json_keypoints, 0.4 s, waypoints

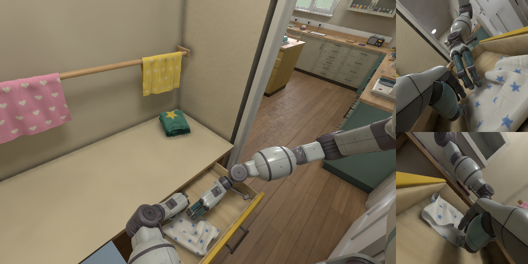R 457 19 728, 29 42 -86, 4 89 45, 16, tips 20 41 152, 30 77 154, 6 77 154. L 522 54 728, 16 -36 -92, 4 93 -36, 16, tips 21 -40 153, 30 -77 155, 6 -77 154. Base. Camera 225 414 1526, 46 -64 -61, -75 -65 12
{"right": {"points": [422.0, -31.1, 831.1, 456.5, 2.8, 719.8, 457.9, 34.6, 735.7], "thumb": [20.3, 41.1, 152.5], "index": [29.7, 77.0, 154.4], "middle": [5.8, 77.1, 154.2]}, "left": {"points": [502.4, 97.7, 838.2, 522.7, 71.4, 721.5, 521.2, 37.6, 734.4], "thumb": [21.2, -40.3, 152.7], "index": [30.0, -76.9, 154.9], "middle": [6.2, -76.9, 154.2]}, "base": [0.0, 0.0, 0.000]}

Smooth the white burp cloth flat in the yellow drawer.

{"right": {"points": [422.0, -30.6, 829.0, 456.1, 1.4, 716.7, 457.8, 37.4, 734.6], "thumb": [22.3, 36.1, 153.5], "index": [29.7, 76.3, 154.6], "middle": [5.8, 77.3, 154.0]}, "left": {"points": [502.3, 90.1, 837.2, 522.6, 65.0, 720.0, 520.9, 28.5, 734.0], "thumb": [21.2, -37.3, 153.7], "index": [30.0, -76.8, 154.9], "middle": [6.1, -76.8, 154.2]}, "base": [-0.1, 0.0, 0.000]}
